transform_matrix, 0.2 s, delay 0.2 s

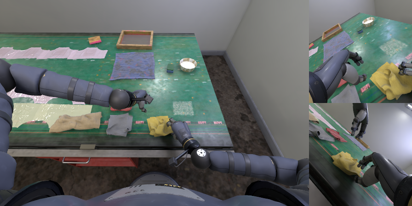R 389 -86 880, 45 20 -87, 81 32 49, 30, tips 15 24 124, 23 69 125, 6 70 125, -10 40 66, -21 39 60. L 479 43 962, -4 -25 -97, -98 17 -1, 36, tips 15 -21 124, 24 -72 125, 6 -72 125, -10 -40 66, -21 -39 59. Base. Head 0 55. Camera 123 1 1499, 57 0 -82, 0 -100 0
right matrix: -0.377 0.808 0.454 0.389 0.926 0.322 0.196 -0.086 0.013 0.494 -0.869 0.880; gripper: 0.030; thumb: 0.015 0.024 0.124; index: 0.023 0.069 0.125; middle: 0.006 0.070 0.125; ring: -0.010 0.040 0.066; little: -0.021 0.039 0.060
left matrix: -0.169 -0.985 -0.035 0.479 -0.952 0.173 -0.254 0.043 0.257 -0.009 -0.966 0.962; gripper: 0.036; thumb: 0.015 -0.021 0.124; index: 0.024 -0.072 0.125; middle: 0.006 -0.072 0.125; ring: -0.010 -0.040 0.066; little: -0.021 -0.039 0.059
base: 0.000 0.000 0.000
head: 0.001 0.960

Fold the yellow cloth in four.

right matrix: -0.404 0.828 0.389 0.385 0.913 0.341 0.223 -0.117 0.052 0.445 -0.894 0.895; ring: -0.010 0.041 0.066; little: -0.021 0.039 0.059
left matrix: -0.169 -0.985 -0.035 0.479 -0.952 0.173 -0.254 0.043 0.256 -0.010 -0.967 0.962
